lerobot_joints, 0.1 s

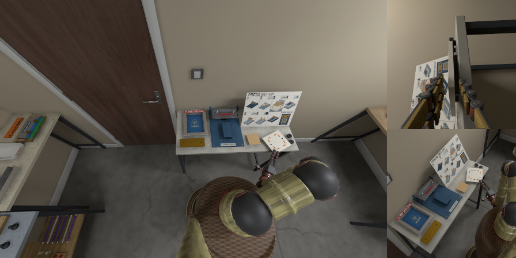R joints 62 69 54 71 -34 -103 83, 424 -415 868, 87 -48 1, 1 0 -100, 30. Torso joints 424. Base. Camera 41 188 1898, 49 2 -87, 5 -100 0
{"j1.pos": 61.9, "j2.pos": 69.4, "j3.pos": 53.6, "j4.pos": 70.8, "j5.pos": -33.8, "j6.pos": -102.6, "j7.pos": 82.6, "grip.pos": 23, "t1.pos": 424.0, "forward.pos": 0.0, "left.pos": 0.0, "turn_left.pos": 0.0}

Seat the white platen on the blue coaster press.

{"j1.pos": 61.9, "j2.pos": 69.2, "j3.pos": 53.6, "j4.pos": 71.0, "j5.pos": -33.8, "j6.pos": -102.4, "j7.pos": 82.5, "grip.pos": 0, "t1.pos": 424.0, "forward.pos": 0.0, "left.pos": 0.1, "turn_left.pos": 0.0}
